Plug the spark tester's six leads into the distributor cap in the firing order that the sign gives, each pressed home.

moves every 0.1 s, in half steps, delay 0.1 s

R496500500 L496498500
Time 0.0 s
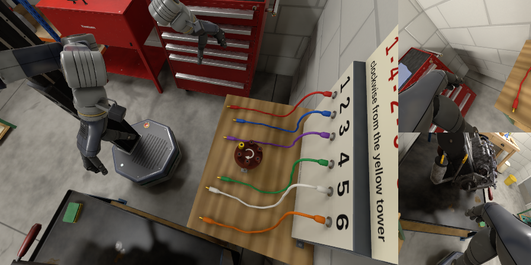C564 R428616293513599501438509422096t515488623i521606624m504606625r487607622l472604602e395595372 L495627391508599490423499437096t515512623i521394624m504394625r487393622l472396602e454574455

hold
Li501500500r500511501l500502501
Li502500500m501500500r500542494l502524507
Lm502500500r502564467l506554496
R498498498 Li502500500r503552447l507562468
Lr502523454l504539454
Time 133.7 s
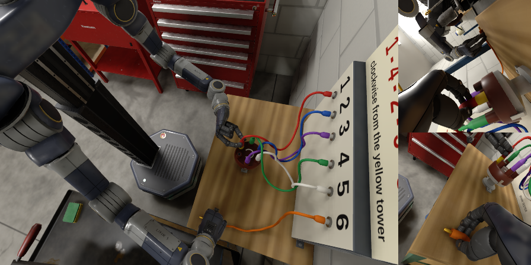C564 R485692251497600502543500590011t516535624i524560625m506561625r490542556l478542551e414643264 L516662316575505433566508575009t513466623i524443625m506441625r490457556l478458551e440651421

hold
Lt509449466i494527486m498525485
Rt503529487i497485494 Lt502476491i498512496m499511495
Lt500501500i500499500m499500500
Lt500502500i499498500m500499500
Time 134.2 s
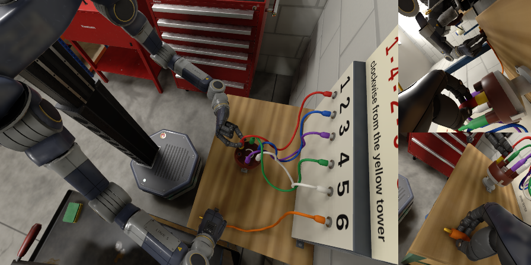C564 R485692251497600502543500590010t515535624i524560625m506561625r490543556l478542551e414643264 L516662316574505433566509575010t513467624i525442626m506441626r490457556l478458551e440651421

Lt500503499i499497499m500497499
Lt500503499i499497499m500496499
Lt501508500i500491500m500491499r500501504l500502502
Lt501506501i500493500m500494500l501502503
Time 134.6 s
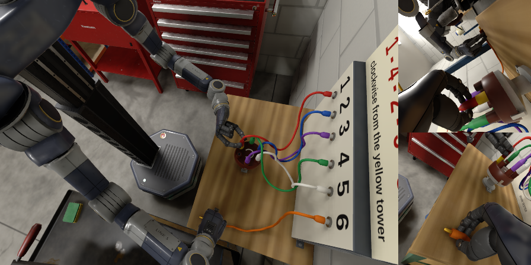C564 R485692251497600502543500590010t515535624i523560625m506561625r490543556l478542551e414643264 L516662316575505433566508575017t513470623i524439625m506438625r490457556l478458551e440651421

Lt502503501r500502507l501502506
Li500499500
Lr500500503
R498490502498502498500 Lr500500502l500500502
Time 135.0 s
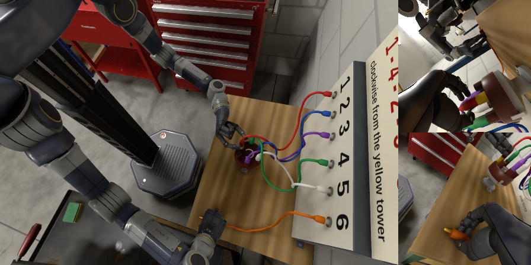C564 R485692251497600502543500590010t515535624i523560625m506561625r490543556l478542551e414643264 L516662316574505433566508575028t514475624i524432625m506432625r490459563l479461557e440651421

R498476502498502496500 L498498502r500500502l500500502
R497456506501502492500 L491488511502504502500t500499500
R499442514503504490500 L480476522508510505500
R500442524507506489500 L472456548517518511500r500501501
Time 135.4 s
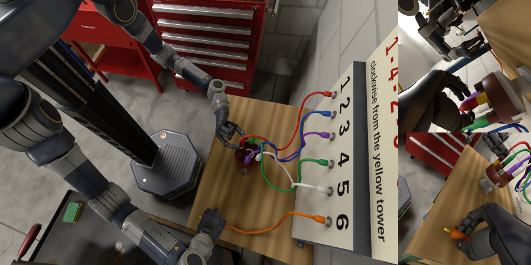C564 R485687252500600502545498590010t515535624i523560625m506561625r490543556l478542551e412644265 L516662317574506433567508574028t515475624i524432625m506432625r490459565l478461559e440651422

R503446532513508487500 L464438573528526522500
R505454537517508487500 L466430587538522529500
R507460537517508487500 L476426590542510530500
R503472530513506489500 L485432581542494530500
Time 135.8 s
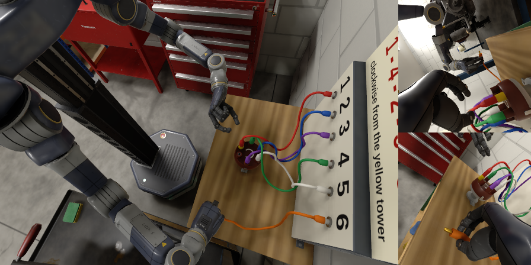C564 R486676258509599510549487586010t515535624i523560625m506561625r490543556l478542551e410646268 L509651330560530426576505564027t515474624i524432625m506432625r490460566l478461559e452635444

R502482520509504493500 L492442566540478529500
R499490510506504497500 L498456546532472525500e543372542
L500470528523474518500e530402521
L501484514511482511500e519438508
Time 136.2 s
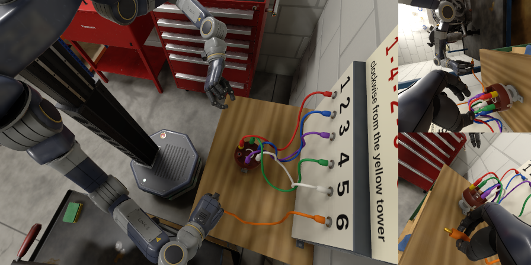C564 R487671263515597517551478583010t515535624i523560625m506561625r490543556l478542551e408648271 L507639346558561447567501574027t515474624i524432625m506432625r490460566l478461559e464604461

Le508476501
hold
hold
hold
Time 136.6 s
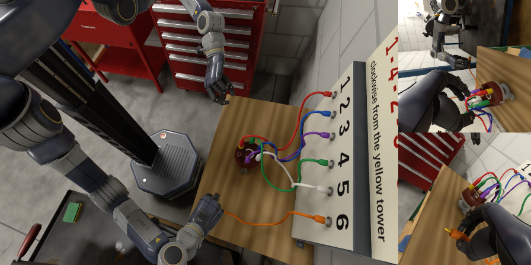C564 R487671263515597517551477583010t515535624i523560625m506561625r490543556l478542551e408648271 L507638348559567454561500579027t515474624i524432625m506432625r490460566l478461559e466596462

hold
hold
L498500500
hold
Rt502529487
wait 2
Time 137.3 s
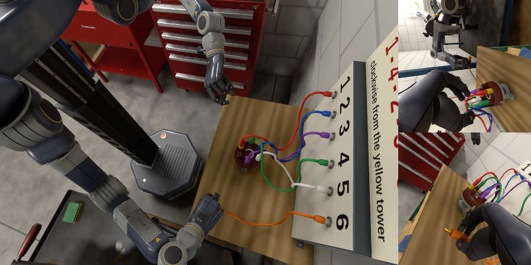C564 R487671263515597517551477583010t515535624i523560625m506561625r490543556l478542551e408648271 L507638348559567454561500579027t515474624i524432625m506432625r490460566l478461559e466596462

hold
hold
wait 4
R499492506508500497500
R501486510519504494500
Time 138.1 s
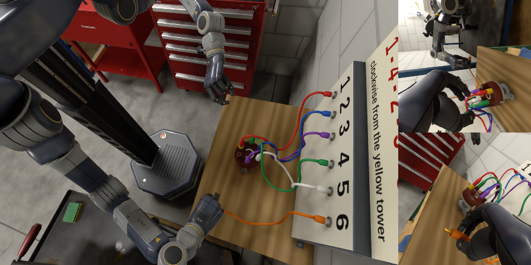C564 R487671263516597518551477583010t515535624i523560625m505561625r490543556l478542551e408648271 L507638348559567454561500579027t515474624i524432625m506432625r490460566l478461559e466596462

R503480516529508488500
R504476520536510483500
R504474524538512479500
R504474526538512477500
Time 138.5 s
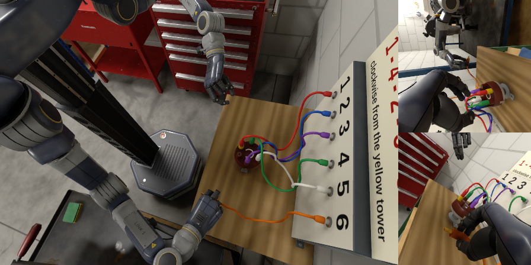C564 R489666268527589538553454571010t515535624i523560625m505561625r490543556l478542551e407649274 L507638348559567454561500579027t515474624i524432625m506432625r490460566l478461559e466596462

R504476528534514475500
R505476531530516472500
R505476533527516470500
R505478533525516466500
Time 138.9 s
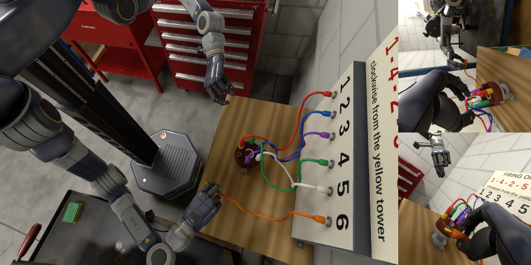C564 R491660276550567555546426548010t515535624i523560625m505561625r490543556l478542551e402653285 L507638348559567454561500579027t515474624i524432625m506432625r490460566l478461559e466596462

R507480535521516462500
R509482535515516461500
R511486537507514460500
R513488537502514458500
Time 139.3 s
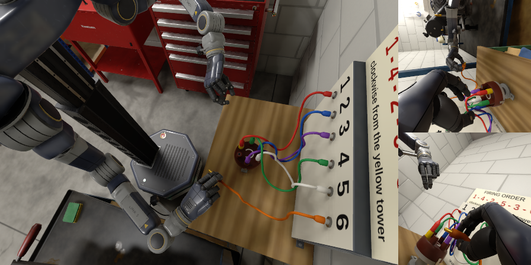C564 R494655283570545555530411535010t515535624i523560625m505561625r490543556l478542551e398655293 L507638348559567454561500579027t515474624i524432625m506432625r490460566l478461559e466596462

R513490533496514457500
R511490531487512459500
R512492529479512462500
R514494527475510464500
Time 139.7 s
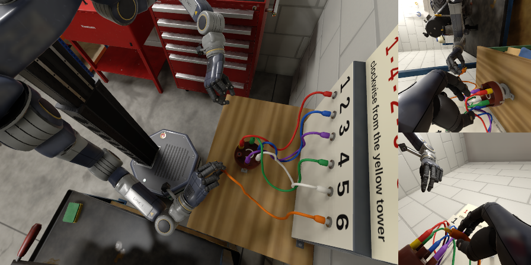C564 R498652290586524546505408538010t515535624i523560625m505560625r490543556l478542551e395655298 L507638348559567454561500579027t515474624i524432625m506432625r490460566l478461559e466596462

R514496525471510467500
R514498525467510469500
R514498525464508473500
R514498521462508477500
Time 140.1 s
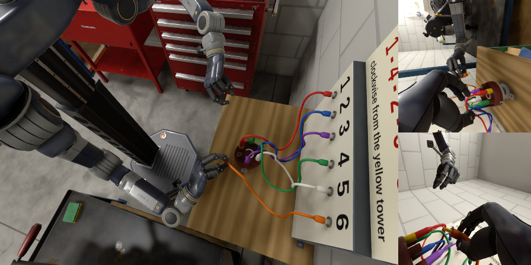C564 R501651295593511535488420558010t515535624i523560625m505560625r490543556l478542551e395655297 L507638348559567454561500579027t515474624i524432625m506432625r490460566l478461559e466596462

R516498519462508479500
R516498519460508480500
R516500519459506482500
R516504519459506482500
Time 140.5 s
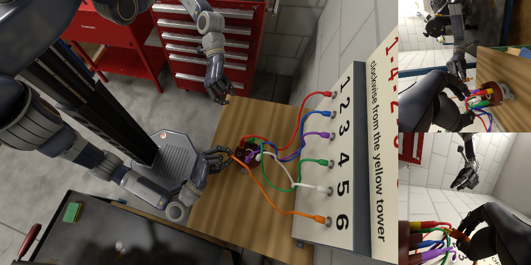C564 R506651299596506527481443580010t515535624i523560625m505560625r490543556l478542551e396655297 L507638348559567454561500579027t515474624i524432625m506432625r490460566l478461559e466596462

R518508520459506482500
R521510518457504484500
R521514516459502486500
R519516516463502489500
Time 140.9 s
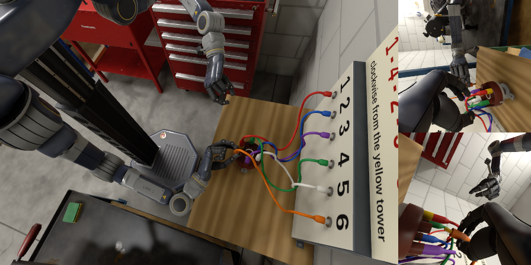C564 R511653304597501522478477595010t515535624i523560625m505560625r490543556l478542551e398655295 L507638348559567454561500579027t515474624i524432625m506432625r490460566l478461559e466596462

R513514511473502492500
R505508506482502494500
R502504502
hold
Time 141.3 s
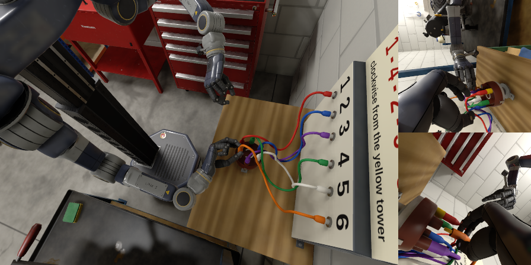C564 R513656306598500521479492597010t515535624i523560625m505560625r490543556l478542551e398655294 L507638348559567454561500579027t515474624i524432625m506432625r490460566l478461559e466596462

hold
Rt501529487
hold
hold
R496498500
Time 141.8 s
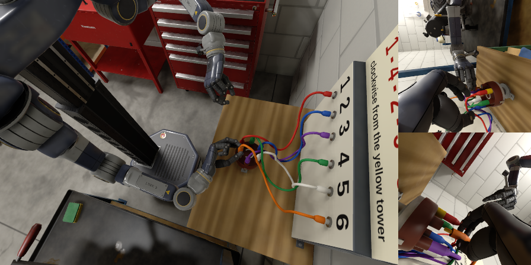C564 R513656306598500521479492597010t515535624i523560625m505561625r490543556l478542551e398655294 L507638348559567454561500579027t515474624i524432625m506432625r490460566l478461559e466596462

hold
hold
hold
hold
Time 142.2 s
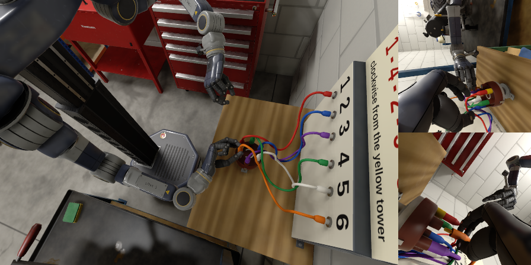C564 R513656306598500521479492597010t515535624i523560625m505561625r490543556l478542551e398655294 L507638348559567454561500579027t515474624i524432625m506432625r490460566l478461559e466596462

hold
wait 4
R496500500
R494504501
R496508502
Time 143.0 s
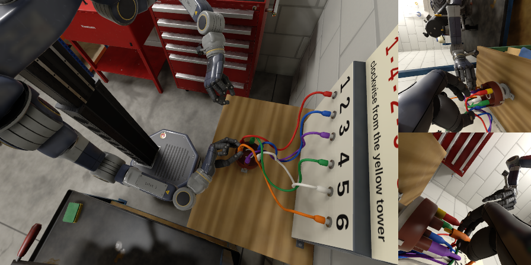C564 R513656306598500521479492597010t515535624i523560625m505561625r490543556l478542551e398655294 L507638348559567454561500579027t515474624i524432625m506432625r490460566l478461559e466596462

R498510500
R498508498
R498508498502500500500
R498506498504500502500
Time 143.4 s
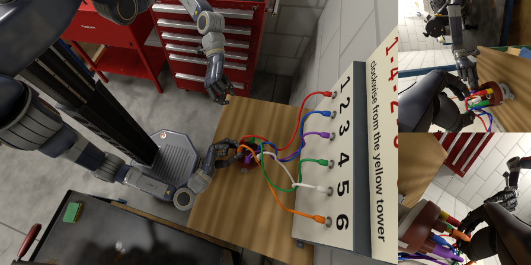C564 R513658306598500521479492597010t515535624i523560625m505561625r490543556l478542551e398655295 L507638348559567454561500579027t515474624i524432625m506432625r490460566l478461559e466596462

R498506498506498503500
hold
hold
hold
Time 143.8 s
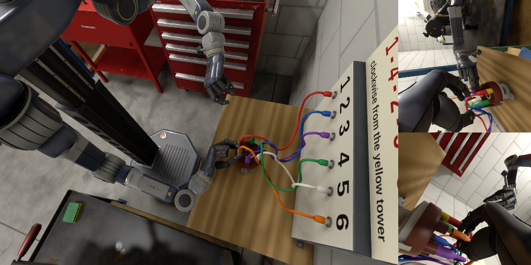C564 R513659305598501522478489597010t514535624i523560625m505561625r490543556l478542551e399655294 L507638348559567454561500579027t515474624i524432625m506432625r490460566l478461559e466596462

R498504498t505542476i496477490m500479489
R498508498t509553460i495470484m499472483
R498510498502502502500t510553459m500472482
R498512498504502504500t512554458i491471484m502471481
R500518496508500505500t512553459i493469483
